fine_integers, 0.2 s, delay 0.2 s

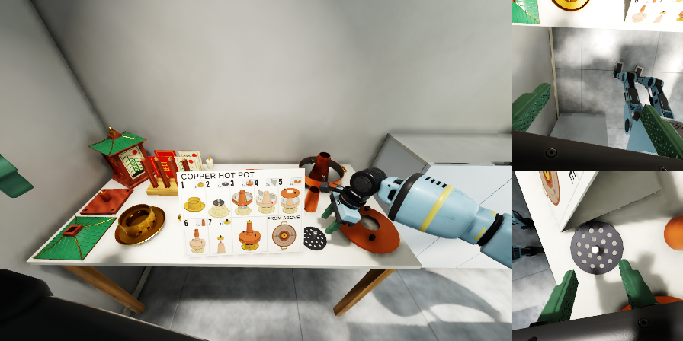R 544 -154 102, -2 28 -96, 100 8 1, 51. L 240 399 466, 0 0 -100, 0 -100 0, 110. Base. Camera 149 17 610, 77 16 -62, 20 -98 0
54445,-15407,10175,-19780,-21559,-2884,5074,24030,39905,46597,31409,-7,69,11000,0,0,0

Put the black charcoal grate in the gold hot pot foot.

54286,-14604,8246,-19792,-21553,-2882,4374,24056,39934,46612,31408,-7,71,11000,0,0,0
